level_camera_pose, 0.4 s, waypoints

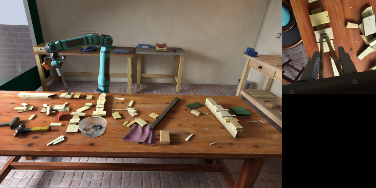R -674 536 1460, 22 97 -6, 0 -6 -100, 38. Base. Camera 1543, 2 44 90, 100 -4 0
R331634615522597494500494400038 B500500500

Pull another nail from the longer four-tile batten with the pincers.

R331637614522597491500491400050
